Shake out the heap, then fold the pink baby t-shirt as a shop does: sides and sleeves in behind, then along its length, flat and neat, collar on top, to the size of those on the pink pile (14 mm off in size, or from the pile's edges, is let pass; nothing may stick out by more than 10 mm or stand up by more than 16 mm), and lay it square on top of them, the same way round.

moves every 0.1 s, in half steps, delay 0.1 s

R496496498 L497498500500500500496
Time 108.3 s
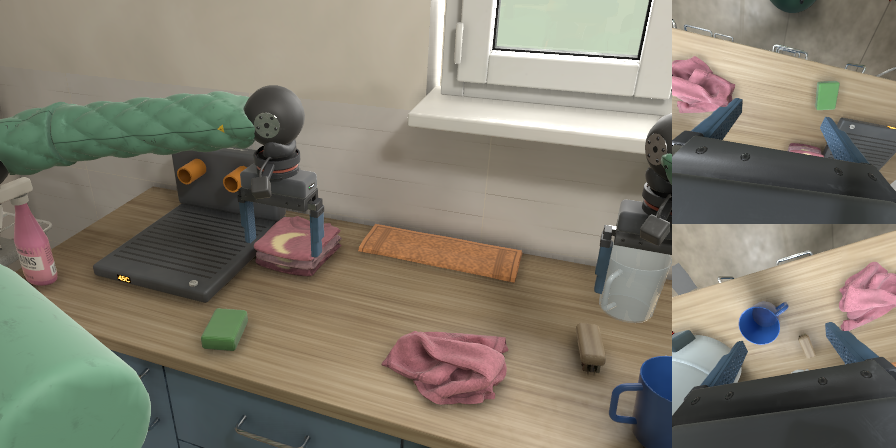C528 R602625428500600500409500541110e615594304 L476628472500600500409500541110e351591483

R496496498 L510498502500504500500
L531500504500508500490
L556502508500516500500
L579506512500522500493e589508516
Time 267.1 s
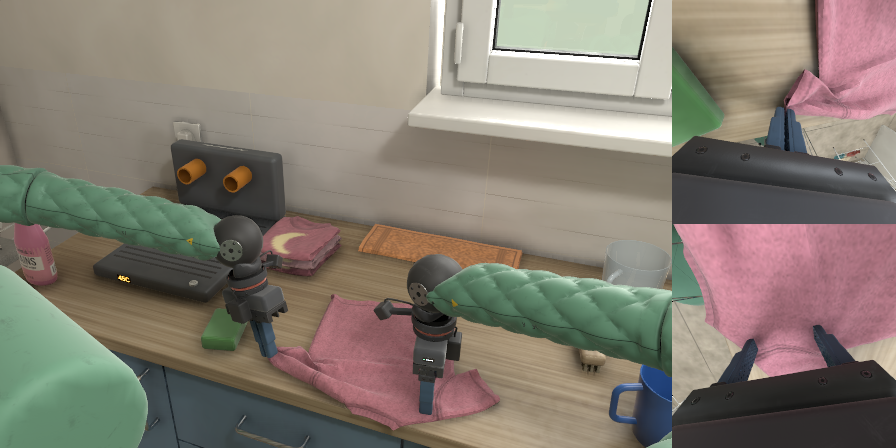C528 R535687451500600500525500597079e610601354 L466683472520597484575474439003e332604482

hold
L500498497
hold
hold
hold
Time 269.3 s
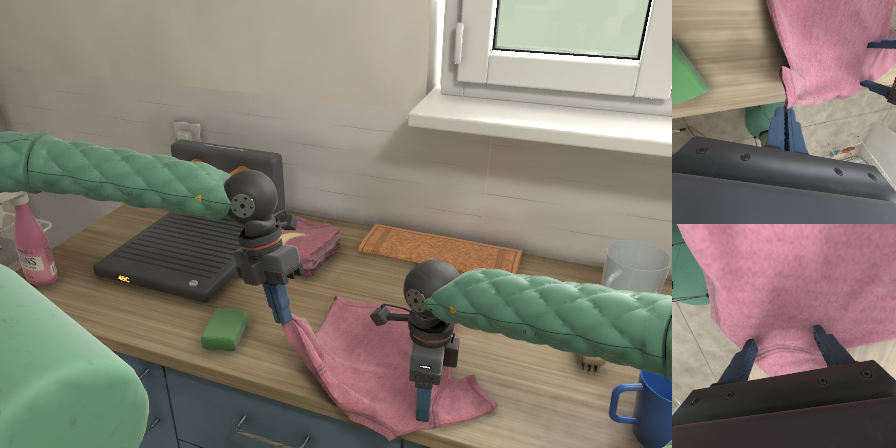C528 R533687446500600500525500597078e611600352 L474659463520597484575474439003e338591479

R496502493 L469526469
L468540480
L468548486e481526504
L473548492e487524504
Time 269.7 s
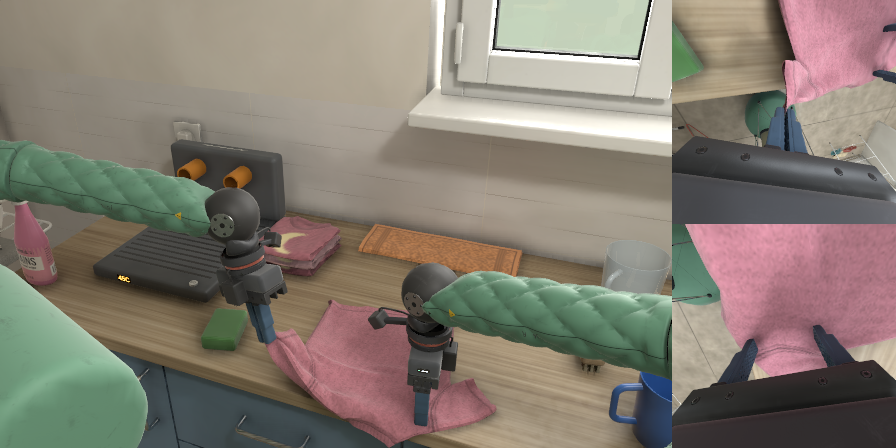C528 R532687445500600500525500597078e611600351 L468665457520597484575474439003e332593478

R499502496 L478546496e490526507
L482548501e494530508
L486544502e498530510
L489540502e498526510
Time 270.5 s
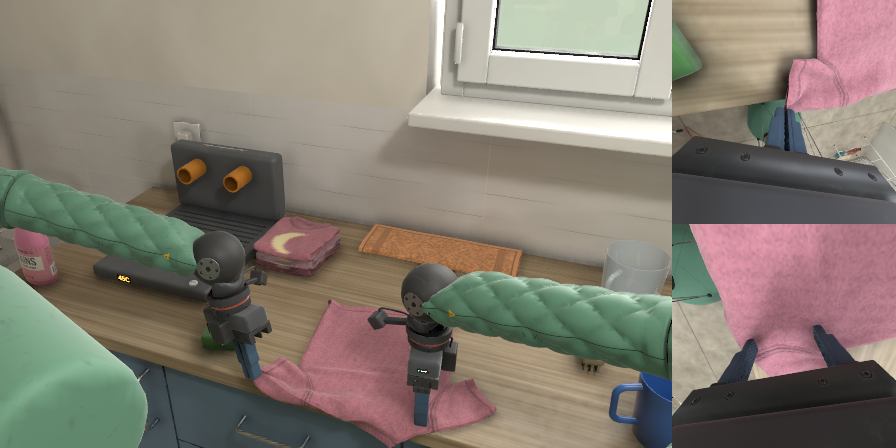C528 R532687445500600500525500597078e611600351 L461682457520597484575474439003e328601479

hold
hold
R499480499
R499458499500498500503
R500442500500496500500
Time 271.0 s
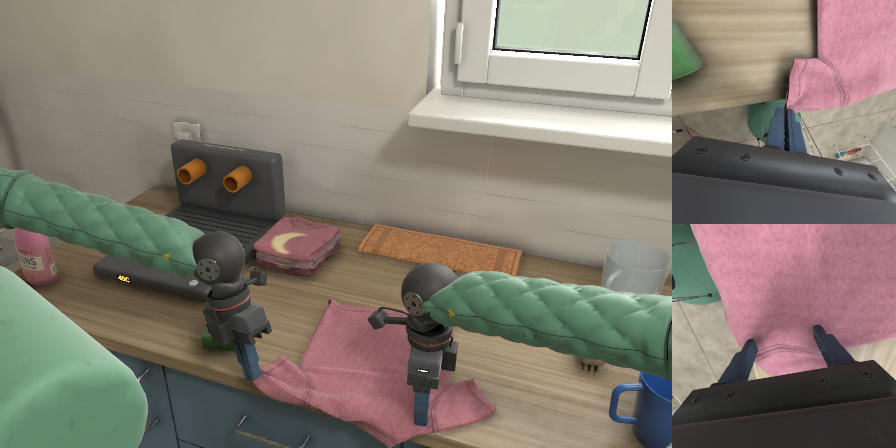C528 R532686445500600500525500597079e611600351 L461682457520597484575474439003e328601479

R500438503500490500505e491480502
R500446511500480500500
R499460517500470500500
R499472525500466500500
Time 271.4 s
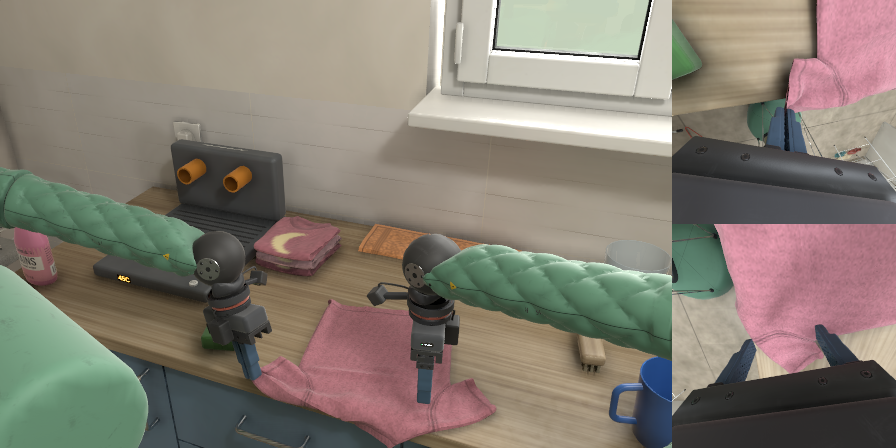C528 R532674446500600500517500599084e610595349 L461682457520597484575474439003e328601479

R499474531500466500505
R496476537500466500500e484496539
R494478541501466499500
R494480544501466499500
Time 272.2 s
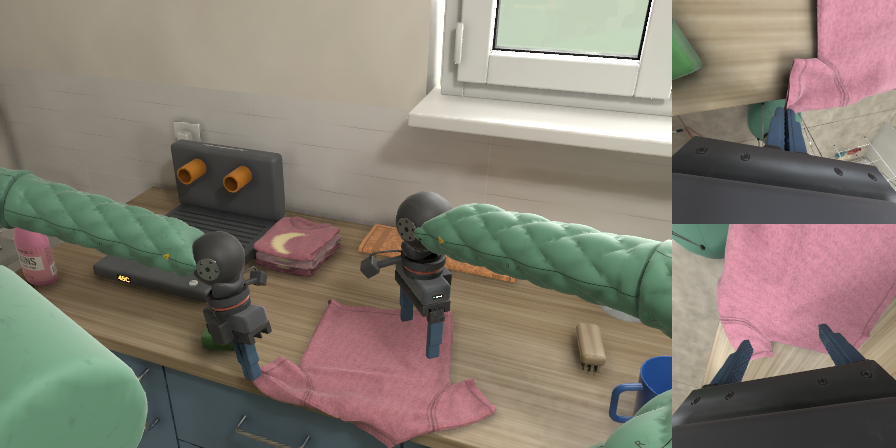C528 R531666463500600500467500594093e605595362 L461682457520597484575474439003e328601479

R493494542501466499500
R491496541501466499500
R490498539500464500504
R490498539500466500500
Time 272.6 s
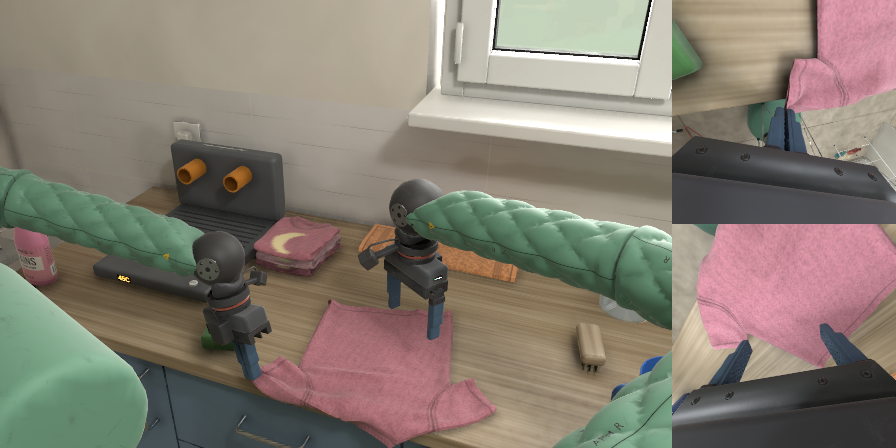C528 R529665472500600500444500583096e601595369 L461682457520597484575474439003e328601479

R490498539500466500503
R487500539500466500500
R487500539503466500500e479512542
R487500539503466500500
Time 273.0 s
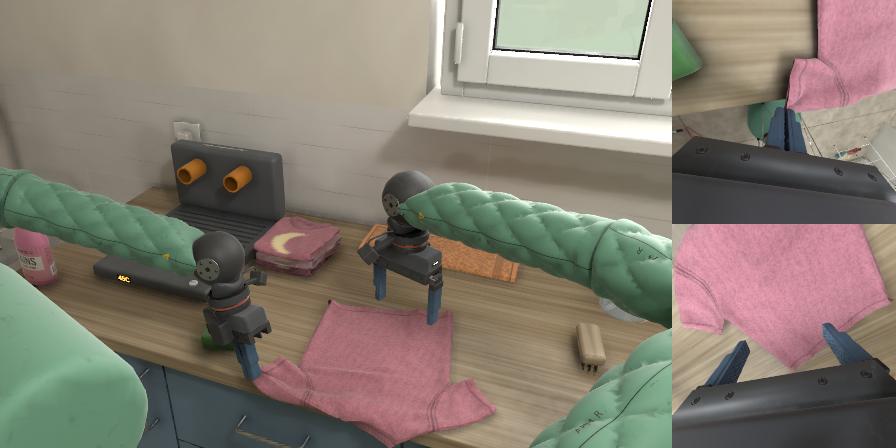C528 R527666481500600499425501566103e598598377 L461682457520597484575474439003e328601479

R487502539500466500504
R484504542500464500500
R486506540500466500500
R484506542500466500500
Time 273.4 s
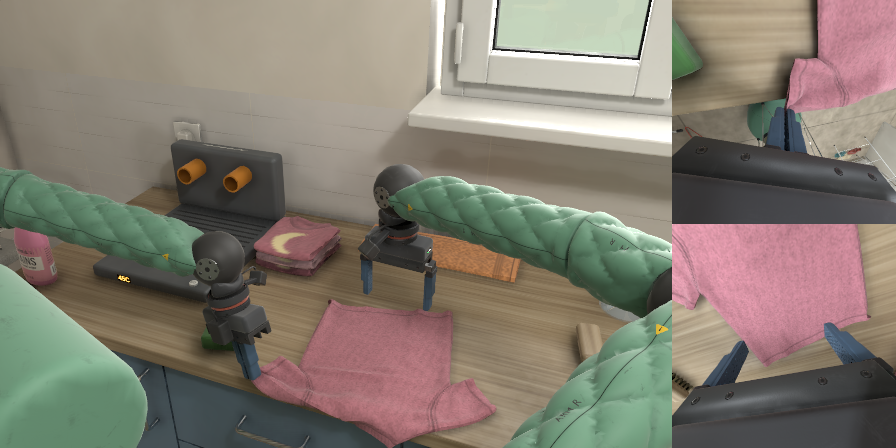C528 R524667490500600500410500544107e593600385 L461682457520597484575474439003e327601479

R486508540501466499503
R486506532503472500500e474516540
R491504522501480501500
R495500510
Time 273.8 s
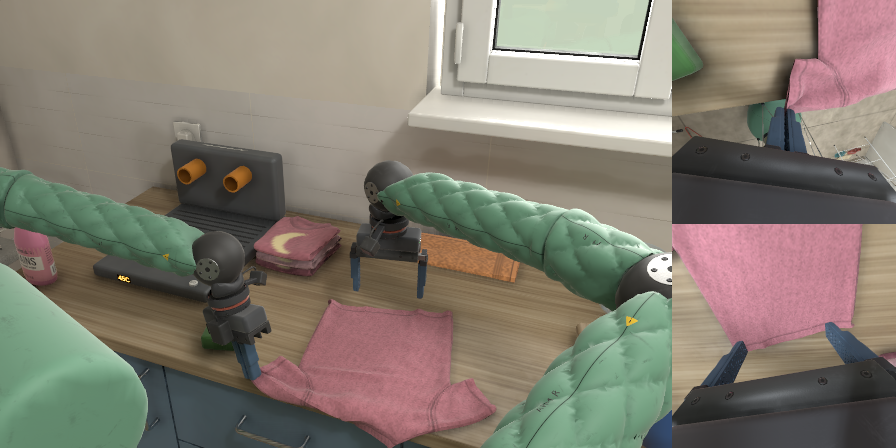C528 R521669499500600500402500522110e589603392 L461682457520597484575474439003e327601479

R499500501
R501498499501500499500
hold
hold
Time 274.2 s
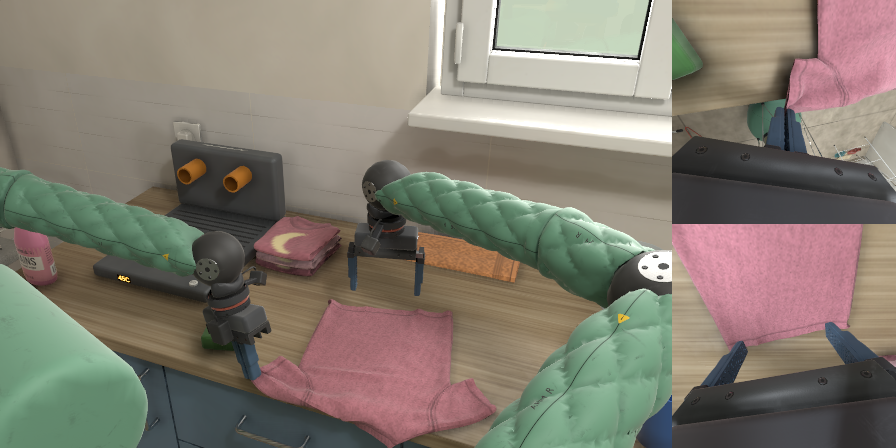C528 R520669501500600500402500518110e588603394 L461682457520597484575474439003e328601479

hold
hold
R503496494
R506496495
hold
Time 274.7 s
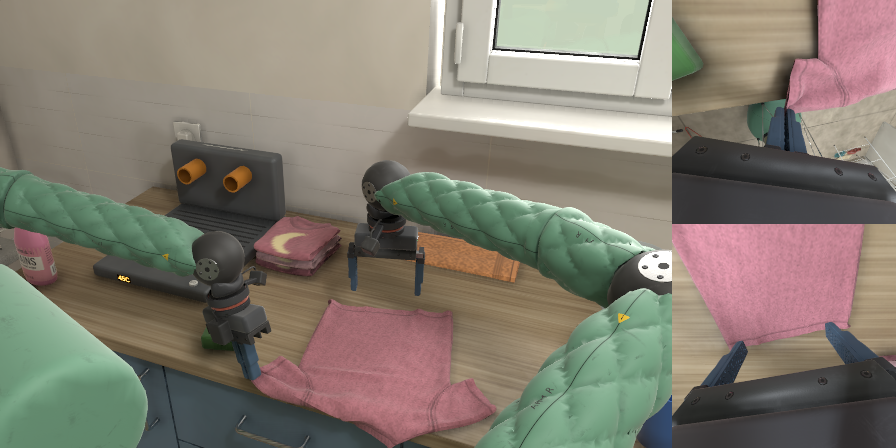C528 R520669501501600500402501518110e588603394 L461682457520597484575474439003e327601479

hold
hold
R501506499
R503516500
R504530502
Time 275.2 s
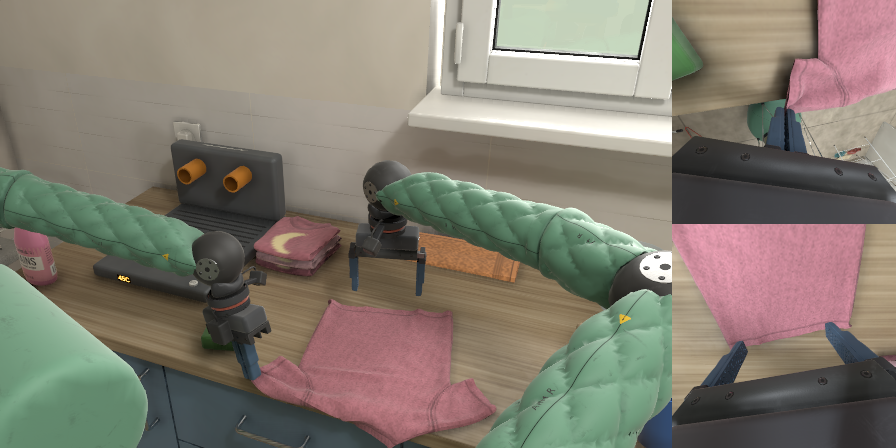C528 R520670501501600500402501518110e588603394 L461682457520597484575474439003e327601479

R506536503
R506542503
R506542503
R506542503e494524517
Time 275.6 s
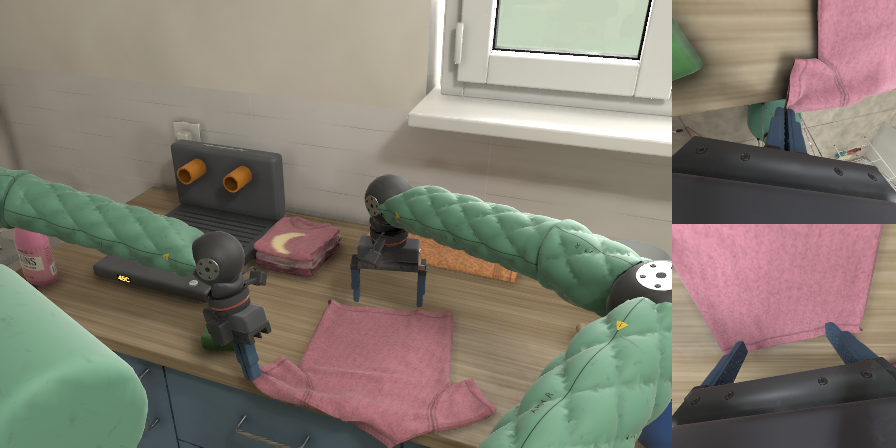C528 R521678502501600500402501518110e589607395 L461682457520597484575474439003e327601479

R506538503e494524517
R506530503
R504522502
R503512500
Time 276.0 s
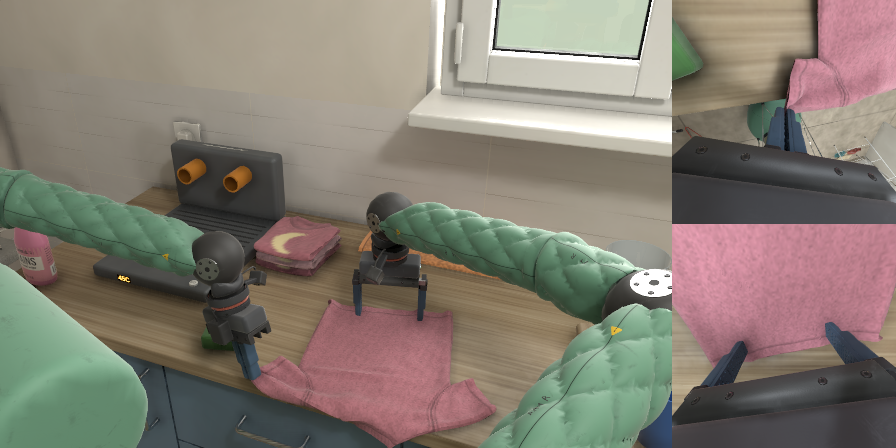C528 R522686503501600500402501518110e589611396 L461682457520597484575474439003e327601479

hold
hold
hold
R506502500 L504498504
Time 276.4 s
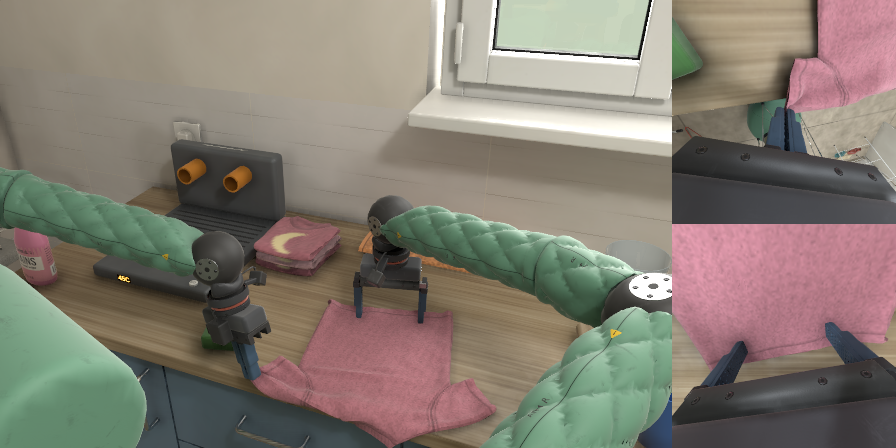C528 R522687503500600500402500518109e589612397 L461682457520597484575474439003e328601479

R511502503500502500500 L507498510500502500500
R518502508500504500500 L512500516500504500500
R522502509500506500500 L515500522500506500500
R524502511500506500500 L515498525500506500500
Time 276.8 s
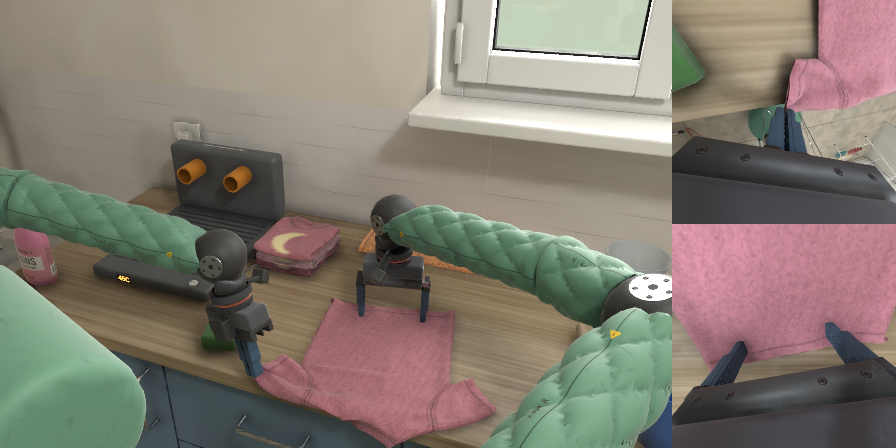C528 R524687504500600500402500519109e589612397 L462682459520597483574474438003e329602480

R524502511500506500500 L515498525500504500500
R522502512 L516498523500504500500
R524502511501504499500 L516500523501506499500
R524502511501506499500 L515500525503506500500e522502509
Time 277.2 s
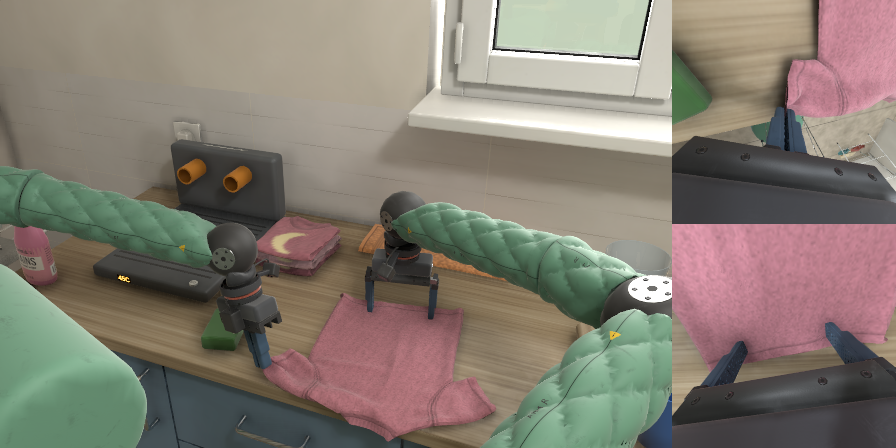C528 R529687507500600500403500523109e589613397 L465683465519596482571474435003e331603481

R524502511500506500500 L515500525501504501500
R524502511500506500500 L516498523500504500500
R522502509500506500500 L516500523500506500500
R521502511 L516498523
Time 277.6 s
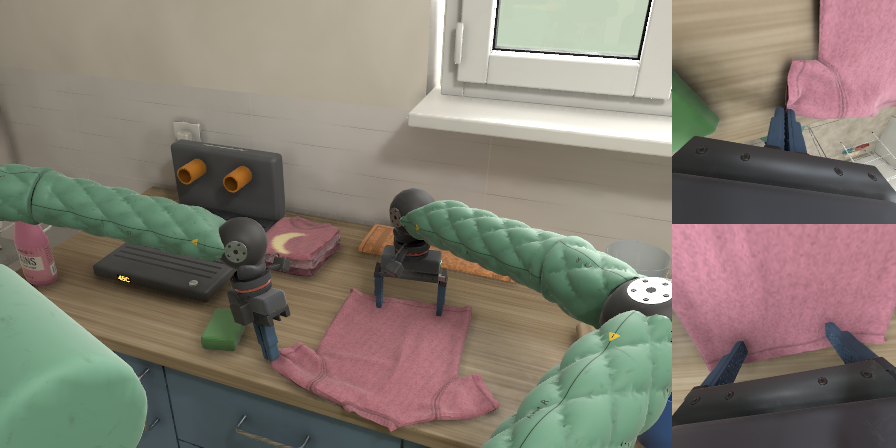C528 R533687510500600500404500527109e589614397 L468683471519597482569474432003e334603482

R524502511500504500500 L516498523500504500500
R524502511501506499500 L515500525500506500500
R522502509501506499500e489508515 L515500525501506499500
R524502511500506500500 L516500523501504499500
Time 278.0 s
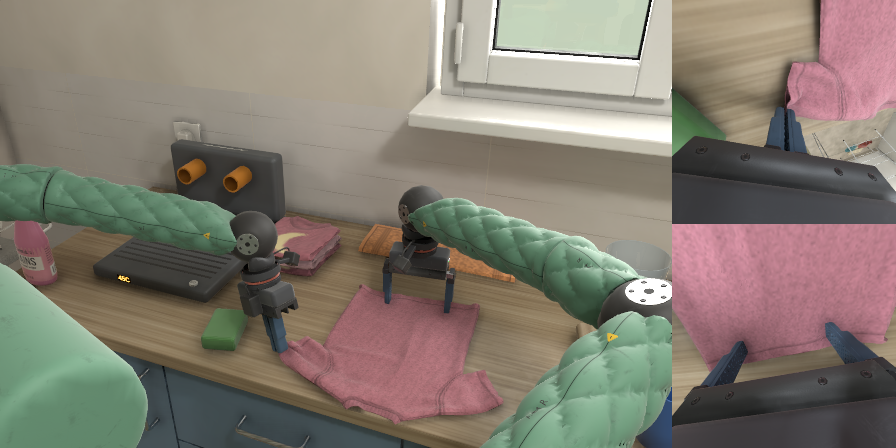C528 R538687513500600500405500530110e589615398 L471684476518597481566474429003e338605484

R524502511500506500500 L516498523500504500500
R522502512 L517498525500506500500
R521502511501504499500 L516498523500506500500
R518502508500504500500 L513500518
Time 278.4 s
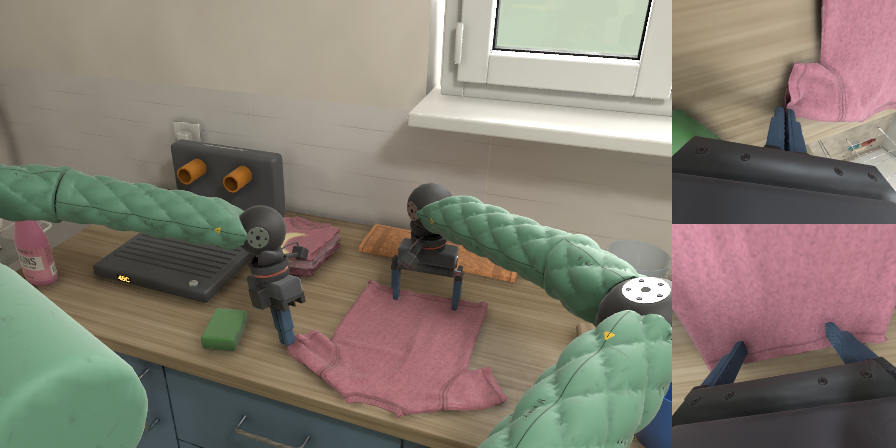C528 R542687516500600500406500534110e588615398 L474684482517596480563474427003e341606485

R513502505500504500500 L508500512501502501500e522502507
R507502502 L505498506
hold
hold
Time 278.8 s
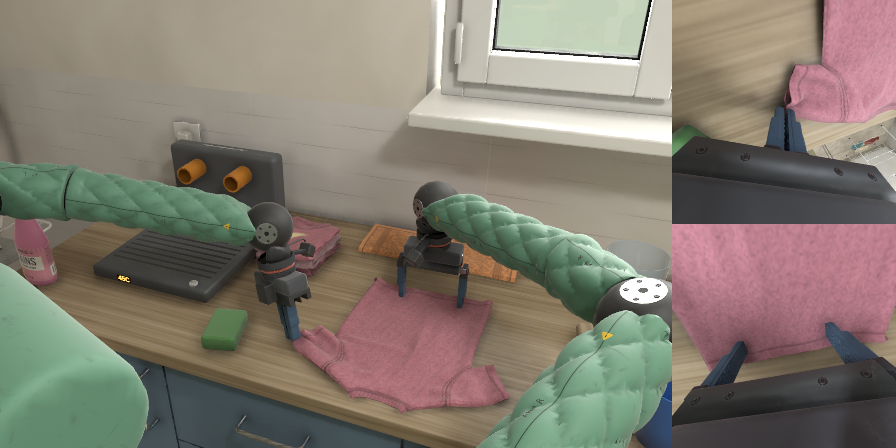C528 R545687518500600500407500536110e588615399 L476684485517597480562474426003e344606486

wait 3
L503498497
hold
hold
L500496497
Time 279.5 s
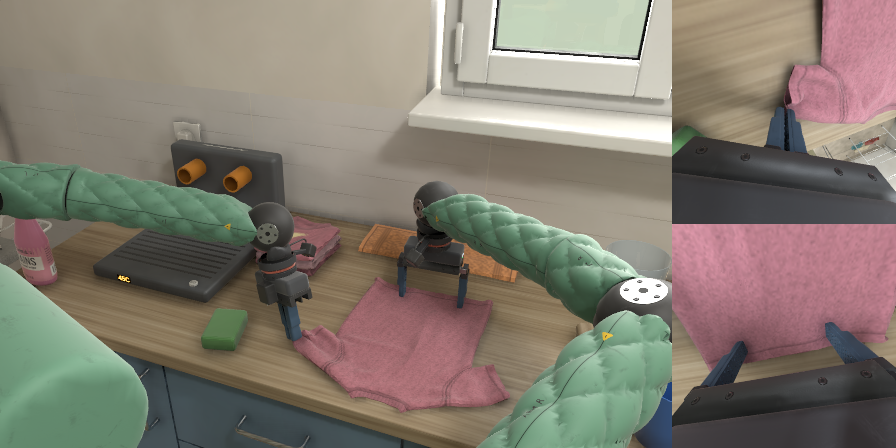C528 R545687518500600500407500536110e588615399 L477685485516597480562474426003e344606486

hold
R500500497500500500494
R500486497
R499470499500502500490
R493456501501504499500
R486452502501504499484
